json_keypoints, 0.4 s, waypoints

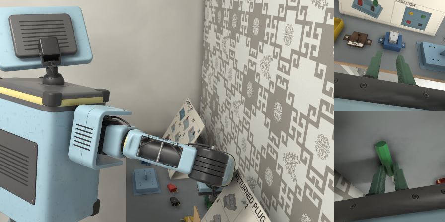R 369 -454 17, 25 22 -94, -64 77 1, 17. L 453 70 95, 55 -65 -52, -77 -64 -1, 30. Base. Camera -632 -897 812, 79 51 -35, 55 -84 1
{"right": {"points": [338.6, -480.8, 130.4, 381.0, -468.8, 17.2, 357.2, -440.2, 17.5]}, "left": {"points": [386.9, 148.5, 157.8, 433.4, 54.2, 94.7, 472.0, 86.4, 95.1]}, "base": [0.0, 0.0, 0.000]}

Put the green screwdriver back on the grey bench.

{"right": {"points": [338.6, -480.8, 130.4, 387.1, -476.1, 17.2, 351.1, -432.9, 17.5]}, "left": {"points": [387.1, 148.3, 157.7, 433.6, 54.0, 94.6, 472.3, 86.2, 95.0]}, "base": [0.0, -0.1, 0.000]}
